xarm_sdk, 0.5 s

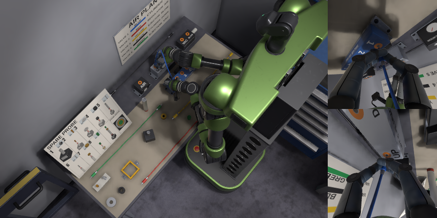R 578 41 110, 45 37 -81, -86 40 -30, 0, tips 0 -9 144, 12 -3 143, -12 14 147. L 439 70 81, 52 -25 -82, 74 62 27, 0, tips 0 10 145, 12 2 143, -12 -13 147. Base. Camera -107 697 1862, 25 -25 -94, -75 -66 -2
right.set_servo_cartesian([577.7, 41.2, 110.0, -159.8, 30.2, -104.6])
right.set_gripper_position(0)
right.move_thumb(0.0, -9.2, 144.3)
right.move_index(11.5, -3.3, 142.7)
right.move_middle(-11.5, 14.1, 146.6)
left.set_servo_cartesian([439.1, 69.8, 81.3, 161.5, 30.2, 120.5])
left.set_gripper_position(0)
left.move_thumb(0.0, 10.4, 144.8)
left.move_index(11.5, 2.3, 142.7)
left.move_middle(-11.5, -12.8, 147.2)
base.move(0.0, 0.0, 0.0)

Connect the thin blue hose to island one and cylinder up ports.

right.set_servo_cartesian([578.1, 40.2, 98.8, -160.2, 30.1, -104.7])
right.move_thumb(0.0, 2.7, 139.3)
right.move_index(11.5, -7.3, 140.6)
right.move_middle(-11.5, -4.4, 137.8)
left.set_servo_cartesian([438.8, 69.6, 69.0, 160.8, 30.1, 120.2])
left.move_thumb(0.0, -2.0, 139.5)
left.move_index(11.5, 5.7, 140.7)
left.move_middle(-11.5, 8.9, 136.7)
base.move(0.1, 0.0, 0.0)
